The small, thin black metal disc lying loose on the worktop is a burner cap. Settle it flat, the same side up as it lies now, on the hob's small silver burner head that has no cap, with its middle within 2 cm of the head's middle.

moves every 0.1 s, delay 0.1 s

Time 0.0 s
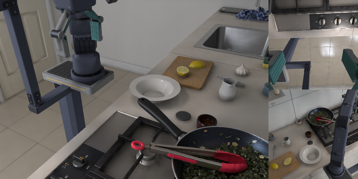C532 R469555371500600500449500414096e454505444

hold
R505504503
R513510509500499500496
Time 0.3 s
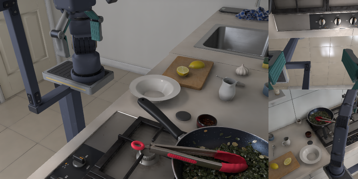C532 R470555372500600500449500414096e454505444

R523518515
R531525520500499500493
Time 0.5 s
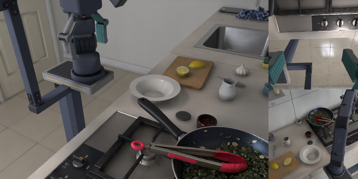C532 R474559375500600500450500413094e454504447

R536528524
R538529525500498500500
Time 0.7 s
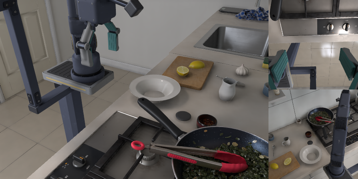C532 R482566380500600500450500413089e454504449

R538529525
R538530525500499499495
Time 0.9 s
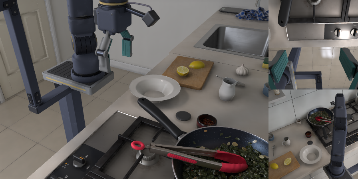C532 R491572386499600500452500412089e455504450

R538530524500498499500
R538530524500498500495
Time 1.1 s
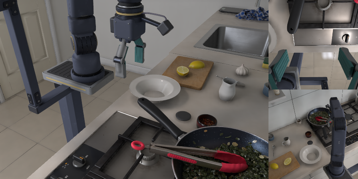C532 R499579391500600500453500412084e457504450

R538529525
R538529525500499499497
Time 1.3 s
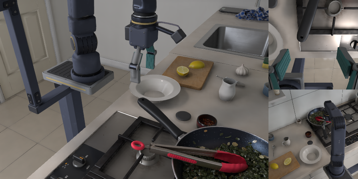C532 R507586397499600500454499411081e459504448

R538530525500498499500
R538530524500498499500
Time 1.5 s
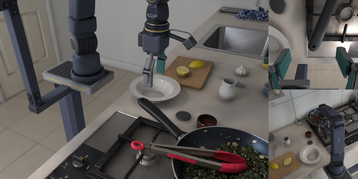C532 R516592402499600500455499411078e463505446

R537530524501498499500
R536531523501498499496
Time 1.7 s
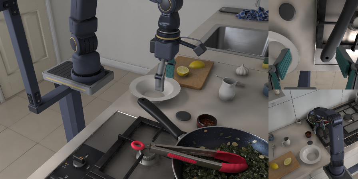C532 R524599408499600500456500410078e468507443

R534533521
R529535518
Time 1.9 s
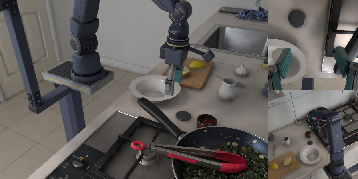C532 R531606413499600500457500410074e474510439

R522537514500499499500
R517539510
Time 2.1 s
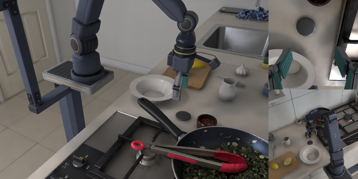C532 R536615416500600500457500410074e480513437

R512535507
R507527504
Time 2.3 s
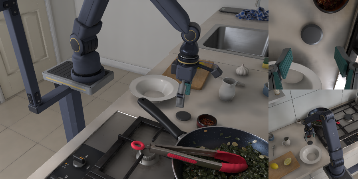C532 R539623418500600500458500409074e486516434

R503517501
R501507500
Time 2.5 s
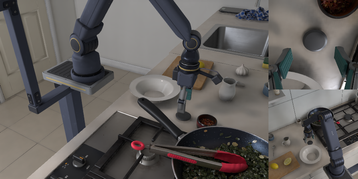C532 R540627419500600500458500409074e488518433

hold
hold
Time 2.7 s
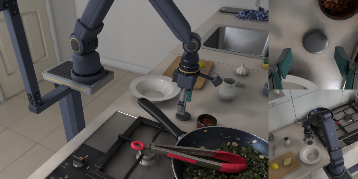C532 R540627419500600500458500409074e489518433

R500500499500500500496
R500506498
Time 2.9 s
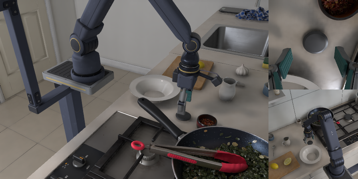C532 R540627418500600500458500409074e489518433

R500512498500500500494
R499514498
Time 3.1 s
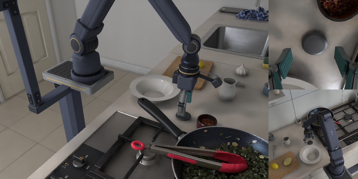C532 R540630418500600500458500409073e490519432

R499514499500500500493
R500513499
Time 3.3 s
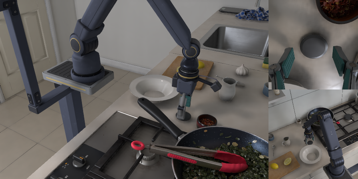C532 R540633418500600500458500409066e491521431

R500510500
R500505500
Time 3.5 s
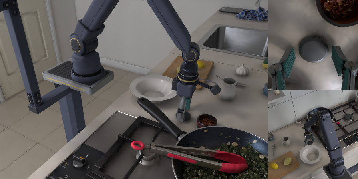C532 R540635418500600500458500409066e493522431

hold
hold
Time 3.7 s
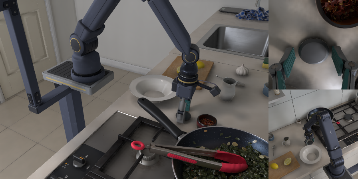C532 R540636418500600500458500409066e493522431

R500500500500500500478
hold
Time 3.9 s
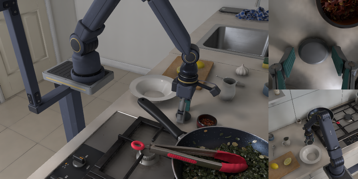C532 R540636418500600500458500409066e493522431

hold
hold
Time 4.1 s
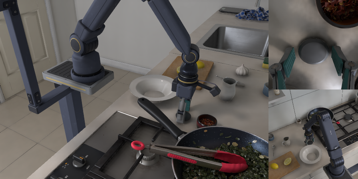C532 R540636418500600500458500409061e493522431

hold
hold
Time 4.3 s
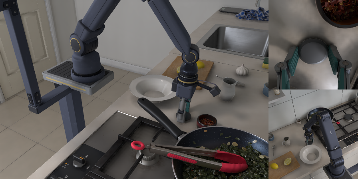C532 R540636418500600500458500409053e493522431

hold
hold
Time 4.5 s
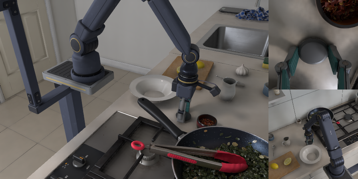C532 R540636418500600500458500409052e493522431

hold
hold
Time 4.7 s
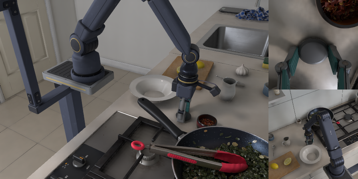C532 R540636418500600500458500409052e493522431

R500490499
R499478498
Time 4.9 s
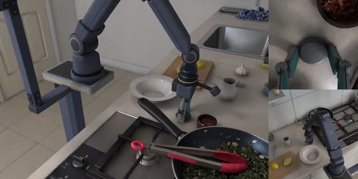C532 R540634418500600500458500409052e492521431

R495467494500498500500
R491461489500495500500
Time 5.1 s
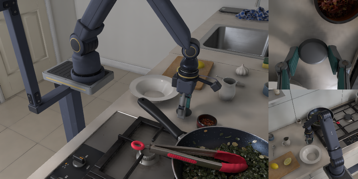C532 R539627416500600500459500409052e488518433

R488458484500493500500
R486456481500492501500
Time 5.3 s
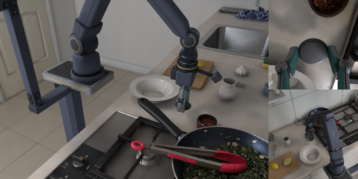C532 R536618413501600500464500407052e481514434

R483458479500491501500
R481461475500490501500
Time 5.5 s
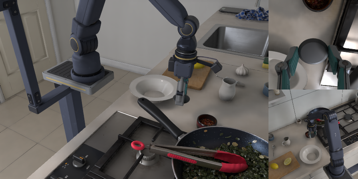C532 R533608408500600500470500405052e476511436

R477468470500488501500
R474477466500486500500
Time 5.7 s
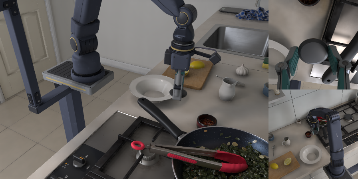C532 R528601402500600500479500402052e471509437

R471487462500484500500
R469494460500484501500
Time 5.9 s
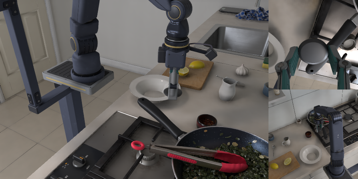C532 R522597394501600500491501400052e468509435

R469499460500484501500e489503484
R470503461499484500500e489505482
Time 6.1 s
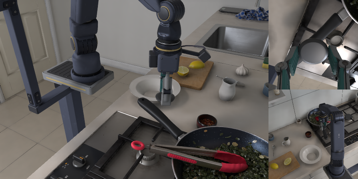C532 R515597385500600501503501400052e466510432

R473511465499486500500
R479521472499488501500
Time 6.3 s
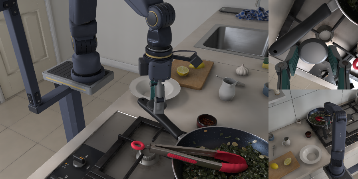C532 R509599377500600501514501401052e464511428

R488529484499493501500
R495534494500497500500
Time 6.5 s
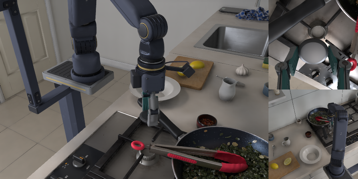C532 R506606373500600500520500402052e464513423

R499534497
R500531497
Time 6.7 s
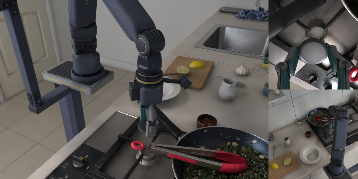C532 R506613372500600501521501402052e465516420

R501525496
R501519495
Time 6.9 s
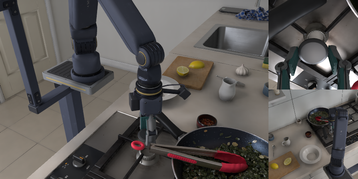C532 R506619371500600501521501402052e467518417

R501510497
hold
